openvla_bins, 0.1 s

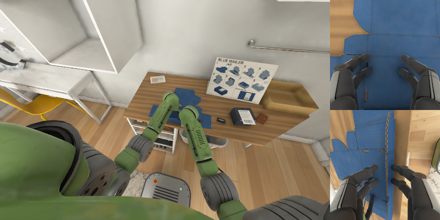R 150 75 783, 14 20 97, -21 96 -17, 29, tips 18 -23 146, 18 22 146, -18 22 146, -18 -23 146. L 71 -11 882, 15 20 97, 97 16 -19, 70, tips 18 44 147, 18 -43 147, -18 -43 147, -18 43 146. Base. Camera 728, -3 -60 -80

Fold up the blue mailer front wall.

127 130 127 124 127 129 37 128 128 128 128 128 128 128 128 128 128 128 128 128 128 128 128 128 128 143 128 128 128 128 128 128 128 128 128 128 128 128 128 128 128
